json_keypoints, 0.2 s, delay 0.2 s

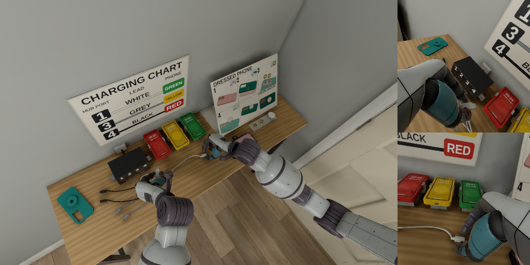R 750 -96 26, 12 36 -93, 95 -30 1, 8, tips 21 38 153, 23 78 155, 9 54 93. L 752 166 129, 49 -54 -69, -48 -83 30, 3, tips 21 -40 154, 24 -72 156, 9 -56 79. Base. Camera 481 244 926, 36 -36 -86, -58 -81 9
{"right": {"points": [735.2, -138.2, 137.2, 736.5, -91.3, 25.9, 763.2, -99.7, 26.2], "thumb": [21.5, 37.7, 153.0], "index": [23.3, 78.3, 155.3], "middle": [8.8, 54.0, 93.1]}, "left": {"points": [693.3, 229.8, 211.0, 746.8, 156.0, 132.1, 757.9, 175.2, 125.1], "thumb": [21.2, -40.3, 153.6], "index": [24.0, -71.7, 155.6], "middle": [8.8, -56.2, 78.7]}, "base": [0.0, 0.0, 0.000]}

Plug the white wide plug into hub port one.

{"right": {"points": [735.0, -137.8, 125.1, 736.4, -90.7, 13.8, 764.0, -99.5, 14.2], "thumb": [20.8, 36.7, 153.0], "middle": [8.6, 54.0, 92.4]}, "left": {"points": [693.2, 230.0, 211.1, 747.5, 157.4, 131.7, 757.0, 173.9, 125.7], "thumb": [22.5, -53.6, 150.2], "index": [26.0, -57.3, 150.9], "middle": [8.8, -56.2, 78.6]}}
